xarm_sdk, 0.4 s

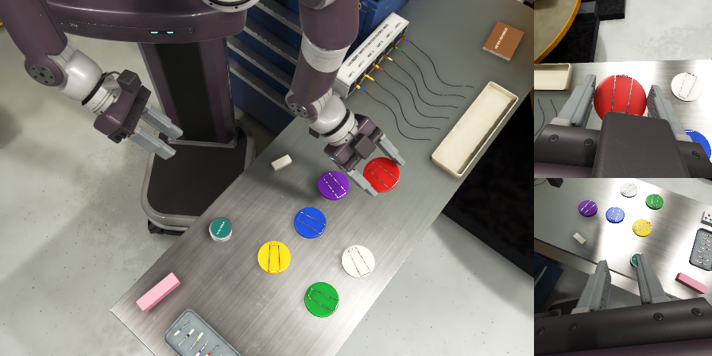R 354 110 246, 19 70 -69, 98 -10 17, 35. L 342 507 154, 33 71 -61, 74 -60 -30, 69. Camera 728 307 953, -41 -3 -91, -8 100 1
right.set_servo_cartesian([354.1, 110.3, 245.9, 165.7, -44.8, 94.3])
right.set_gripper_position(312)
left.set_servo_cartesian([341.8, 507.1, 153.8, -153.9, -46.8, 31.0])
left.set_gripper_position(620)

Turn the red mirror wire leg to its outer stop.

right.set_servo_cartesian([372.0, 178.1, 234.0, 154.2, -43.1, 112.6])
left.set_servo_cartesian([354.2, 472.8, 154.2, -145.2, -42.5, 0.0])
left.set_gripper_position(531)
